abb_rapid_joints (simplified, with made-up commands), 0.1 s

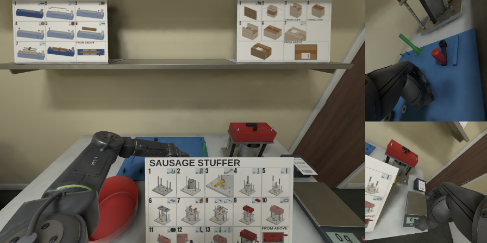R joints 110 69 -88 119 78 -81 50, 493 -271 375, 0 1 -100, 100 0 0, 38, tips 13 5 105, 13 74 105, 6 36 62, -9 34 55, -18 33 50. L joints 74 51 -109 79 60 -23 36, 589 296 15, 0 0 -100, -97 26 0, 5, tips 15 -26 90, 15 -49 92, 5 -38 54, -8 -35 48, -18 -35 44. Torso joints 761. Base. Head 30 31. Camera 132 45 653, 74 43 -52, 50 -87 0
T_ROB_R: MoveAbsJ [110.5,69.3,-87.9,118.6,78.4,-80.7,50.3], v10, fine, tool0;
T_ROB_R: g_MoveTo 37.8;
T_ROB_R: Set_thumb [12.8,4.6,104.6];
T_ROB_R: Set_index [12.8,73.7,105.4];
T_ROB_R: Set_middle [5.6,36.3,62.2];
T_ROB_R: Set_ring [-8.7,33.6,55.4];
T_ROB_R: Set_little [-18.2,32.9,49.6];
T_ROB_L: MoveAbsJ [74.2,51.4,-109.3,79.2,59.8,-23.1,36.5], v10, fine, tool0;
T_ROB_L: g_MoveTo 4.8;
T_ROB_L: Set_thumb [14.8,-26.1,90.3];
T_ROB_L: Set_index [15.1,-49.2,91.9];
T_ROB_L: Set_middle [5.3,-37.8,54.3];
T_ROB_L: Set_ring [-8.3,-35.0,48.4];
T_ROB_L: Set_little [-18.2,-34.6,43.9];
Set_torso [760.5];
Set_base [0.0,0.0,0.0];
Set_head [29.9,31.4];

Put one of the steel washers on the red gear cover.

T_ROB_R: g_MoveTo 37.6;
T_ROB_R: Set_thumb [12.9,4.6,104.6];
T_ROB_R: Set_index [12.9,74.0,105.4];
T_ROB_R: Set_middle [5.2,36.6,61.7];
T_ROB_R: Set_ring [-8.7,33.5,55.4];
T_ROB_R: Set_little [-18.1,33.0,49.2];
T_ROB_L: MoveAbsJ [75.6,52.3,-109.1,80.8,60.8,-24.6,35.8], v80, fine, tool0;
T_ROB_L: g_MoveTo 0.0;
T_ROB_L: Set_thumb [15.5,-30.0,89.0];
T_ROB_L: Set_index [16.1,-46.1,89.9];
T_ROB_L: Set_middle [5.3,-37.8,54.2];
T_ROB_L: Set_ring [-8.5,-34.3,48.9];
T_ROB_L: Set_little [-17.9,-34.6,43.8];
Set_base [0.0,0.2,0.0];
Set_head [29.8,31.4];
